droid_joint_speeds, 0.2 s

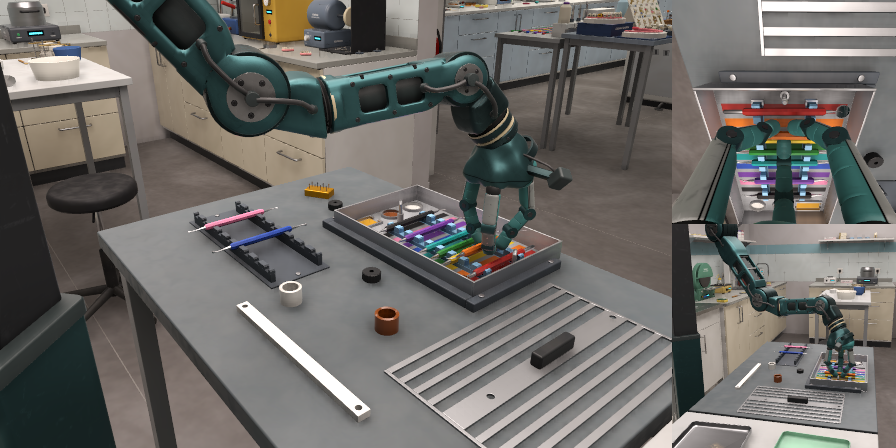R joints 61 31 65 -8 -57 -168, 331 -479 43, 0 0 -100, -32 95 0, 13, tips 0 -14 152, 12 7 152, -14 8 153. Torso joints 819. Base. Camera -418 -412 402, 89 19 -42, 20 -98 -2

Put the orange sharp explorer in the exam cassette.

[0.00, 0.00, 0.01, 0.00, -0.01, 0.00, 1.00, 0.000, 0.000, 0.000, 0.000, 0.000, 0.000, 0.000, 0.000, 0.000, 0.000, 0.000, 0.000, 0.00]
